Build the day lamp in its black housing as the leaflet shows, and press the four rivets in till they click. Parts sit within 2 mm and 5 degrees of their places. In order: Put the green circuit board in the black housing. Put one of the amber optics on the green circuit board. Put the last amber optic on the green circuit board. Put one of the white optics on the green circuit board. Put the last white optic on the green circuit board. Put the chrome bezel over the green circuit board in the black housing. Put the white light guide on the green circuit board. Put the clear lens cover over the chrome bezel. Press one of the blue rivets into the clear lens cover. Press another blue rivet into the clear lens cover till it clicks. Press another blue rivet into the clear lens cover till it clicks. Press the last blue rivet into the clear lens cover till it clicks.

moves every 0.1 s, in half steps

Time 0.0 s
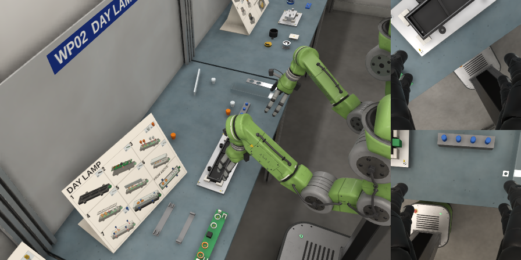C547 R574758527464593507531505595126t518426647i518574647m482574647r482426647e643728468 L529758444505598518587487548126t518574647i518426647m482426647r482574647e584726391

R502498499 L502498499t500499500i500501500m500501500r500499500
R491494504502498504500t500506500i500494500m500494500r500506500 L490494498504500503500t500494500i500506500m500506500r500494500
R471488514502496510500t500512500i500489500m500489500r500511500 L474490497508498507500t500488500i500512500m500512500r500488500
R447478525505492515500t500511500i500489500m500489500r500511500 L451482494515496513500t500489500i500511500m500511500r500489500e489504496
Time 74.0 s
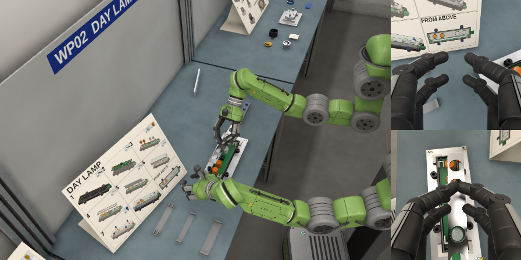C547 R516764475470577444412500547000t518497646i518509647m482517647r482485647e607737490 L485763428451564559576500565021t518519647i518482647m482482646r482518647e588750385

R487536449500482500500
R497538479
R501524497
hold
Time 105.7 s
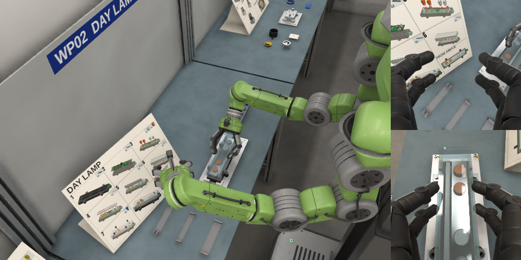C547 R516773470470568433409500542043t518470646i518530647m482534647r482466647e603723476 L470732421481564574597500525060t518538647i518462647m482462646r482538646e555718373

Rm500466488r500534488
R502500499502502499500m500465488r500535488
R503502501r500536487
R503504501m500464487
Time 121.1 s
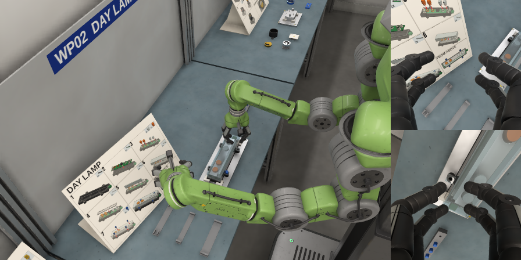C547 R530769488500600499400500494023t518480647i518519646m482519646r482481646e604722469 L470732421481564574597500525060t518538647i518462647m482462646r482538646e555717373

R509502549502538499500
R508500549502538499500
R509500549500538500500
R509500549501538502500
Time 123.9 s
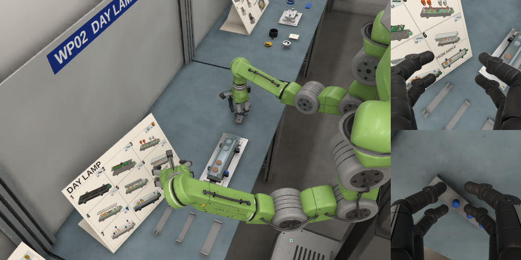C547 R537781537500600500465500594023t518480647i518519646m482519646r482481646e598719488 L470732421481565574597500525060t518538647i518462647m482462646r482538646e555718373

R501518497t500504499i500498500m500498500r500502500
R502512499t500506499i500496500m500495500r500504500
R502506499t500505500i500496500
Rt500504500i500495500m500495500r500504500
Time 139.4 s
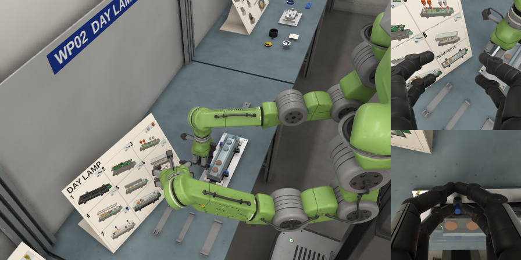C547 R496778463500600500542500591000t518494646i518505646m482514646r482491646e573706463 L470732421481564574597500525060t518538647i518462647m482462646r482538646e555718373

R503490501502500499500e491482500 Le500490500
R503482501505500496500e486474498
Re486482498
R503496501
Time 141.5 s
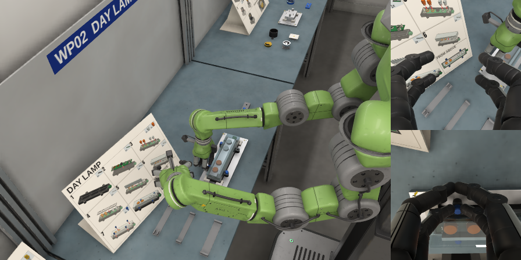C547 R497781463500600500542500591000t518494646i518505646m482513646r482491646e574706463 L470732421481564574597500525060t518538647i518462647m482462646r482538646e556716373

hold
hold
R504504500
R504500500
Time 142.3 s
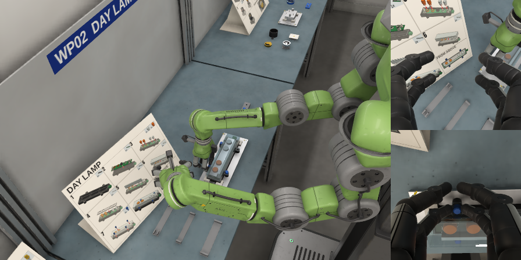C547 R497781463500600500542500591005t518488646i518509645m482515646r482488646e574706463 L470732421481564574597500525060t518538647i518462647m482462646r482538646e556716373

Rm500506500r500492501
Rm500503500r500497500
Rm500501500
R503496501
R503480501
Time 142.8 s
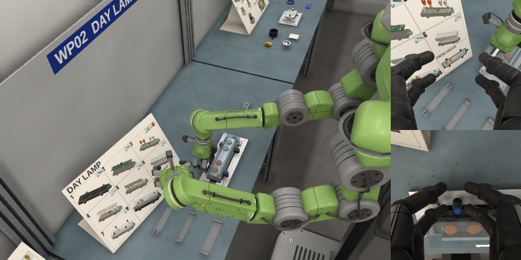C547 R497781463500600500542500591022t518481647i518519646m482520646r482481646e574706463 L470732421481564574597500525060t518538647i518462647m482462646r482538646e556716373

R504460505
R516442521
R530438541
R546456565
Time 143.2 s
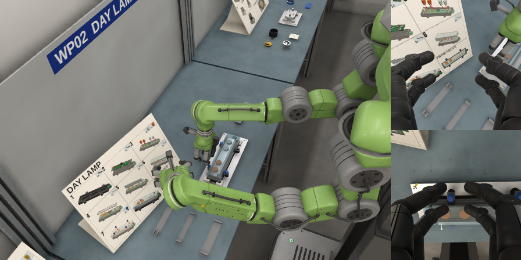C547 R500771467499600500542500591023t518481647i518519646m482520646r482481646e578703464 L470732421481564574597500525060t518538647i518462647m482462646r482538646e556716373

R557480584e543510531
R563496592e546518532
R564502594e543518531
R566506593e541516527
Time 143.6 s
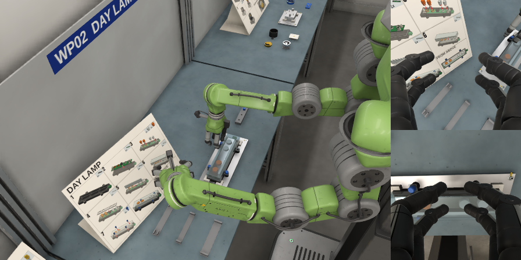C547 R511768485499600500542501591023t518481647i518519646m482520646r482481646e588706470 L470732421481564574597500525060t518538647i518462647m482462646r482538646e556716373

R565506591e539514526
R562504590e533510524
R562502590e529508524
R563504592e527508525
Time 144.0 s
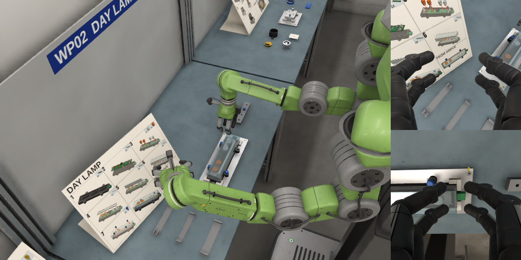C547 R524769504499600499542501591023t518481647i518519646m482520646r482481646e596709475 L470732421481564574597500525060t518538647i518462647m482462646r482538646e556716373

R562504590e523508525
R562504590e521508526
R562504590e517508527 Le498500501
R564504589e514508529 Le498496501
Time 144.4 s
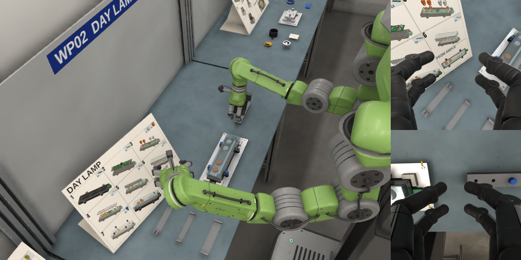C547 R537771523500600499542501591023t518481647i518519646m482520646r482481646e601710481 L470732421481564574597500525060t518538647i518462647m482462646r482538646e555717373

R561506588
R560514585
R554524578
R538534553
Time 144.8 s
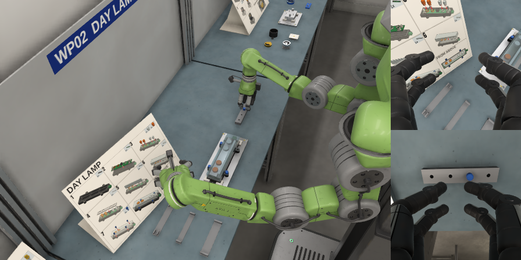C547 R549774541500600499542501591023t518481647i518519646m482520646r482481646e604712487 L470732421481564574597500525060t518538647i518462647m482462646r482538646e556716373

R519538526
R508526507
hold
hold
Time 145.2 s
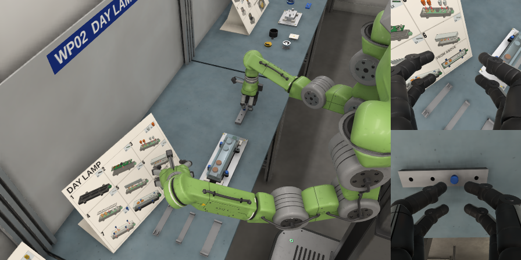C547 R551779545500600500542500591023t518481647i518519646m482520646r482481646e604714489 L470732421481565574597500525060t518538647i518462647m482462646r482538646e556716373

hold
hold
R499510498
R499522498
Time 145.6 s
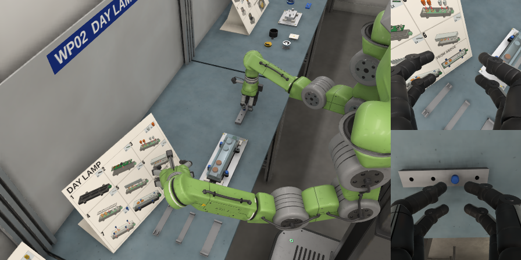C547 R551780545500600500542500591023t518481647i518519646m482520646r482481646e604714489 L470732421481564574597500525060t518538647i518462647m482462646r482538646e556716373

R501524497
R502518499t500503500i500498500m500497500r500502500
R502512499t500505500i500496500m500495500r500505500
R502506499t500505500
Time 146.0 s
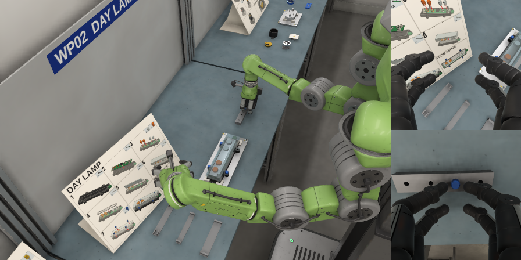C547 R551784545500600500542500591018t518483647i518518646m482517647r482483646e604716489 L470732421481565574597500525060t518538647i518462647m482462646r482538646e556716373

Rt500505500i500496500m500495500r500505500
Rt500505500i500496500m500495500r500505500
Rt500505500i500496500m500495500r500505500
Rt500501500i500501500m500495500r500505500
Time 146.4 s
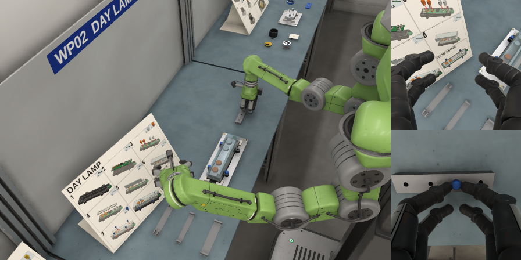C547 R551784544500600500542500591010t518489647i518514647m482512647r482489647e604716489 L470732421481565574597500525060t518538647i518462647m482462646r482538646e556716373

Rt500500499i500501500m500495500r500505500
Rm500495500r500505500
R502500499t500502500i500499500m500499500r500501500
Rt500506498i500493497m500495497r500505497
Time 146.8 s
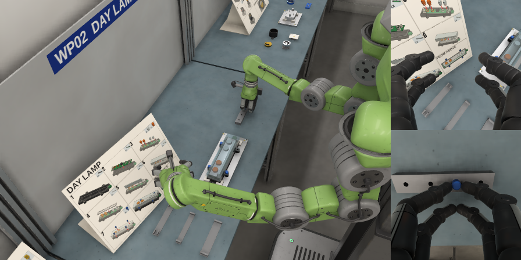C547 R551784544500600500542500591011t518488646i518515647m482507647r482493647e604716489 L470732421481565574597500525060t518538647i518462647m482462646r482538646e556716373

Rt500509497i500488496m500490495r500509495
R502496499i500489496r500509495
R502482499i500489496r500509496
R501462497
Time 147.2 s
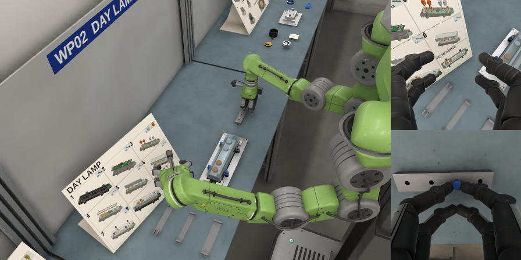C547 R551783544500600500542500591008t518490646i518514646m482506646r482494645e604715489 L470732421481565574597500525060t518538647i518462647m482462646r482538646e556716373

R500436491
R500420480t500508497m500491496r500509496
R494428450t500509496i500487495m500489495r500511495
R488450417t500510495i500486494m500488494r500512494
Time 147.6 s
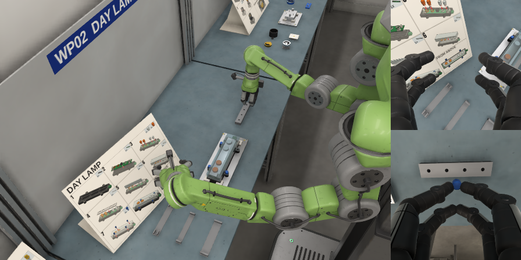C547 R550769540499600501542500591007t518490646i518514646m482506646r482495645e606710485 L470732421481565574597500525060t518538647i518462647m482462646r482538646e556716373

R485474397499500498500i500485494m500487494
R484486390
R484496390t500509496
R485500392
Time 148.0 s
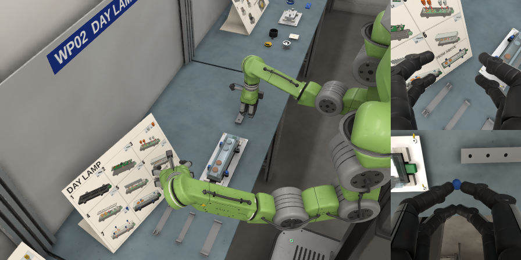C547 R547766518500600501542499591007t518491646i518514646m482506645r482495645e611708475 L470732421481564574597500525060t518538647i518462647m482462646r482538646e556716373

R485502392
R484500390
R484500390
R485504392
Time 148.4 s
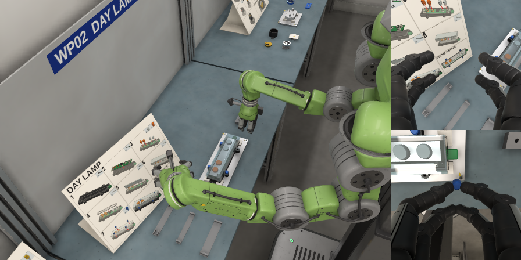C547 R543766493500600501542499591007t518491646i518514646m482506645r482495645e615709468 L470732421481565574597500525060t518538647i518462647m482462646r482538646e556716373

R483524406
R479542426
R481548460
R486540489
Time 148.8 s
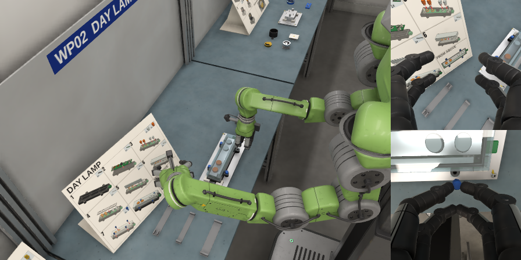C547 R539774481501600501542499591007t518491646i518514646m482506645r482495645e614712465 L470732421481565574597500525060t518538647i518462647m482462646r482538646e556716373

R494526501
hold
hold
R504498500
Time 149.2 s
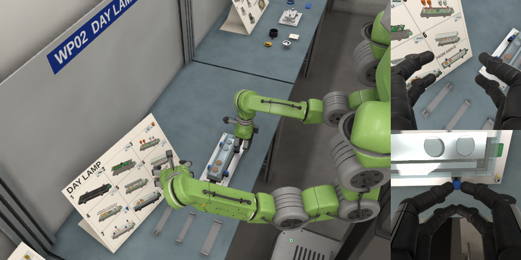C547 R538776481500600500542500591007t518491646i518514646m482506645r482495645e614713465 L470732421481565574597500525060t518538647i518462647m482462646r482538646e556716373

hold
R500500500504500498500
R497502499507500497500
R497502499507500497500e488512499 Le498498501
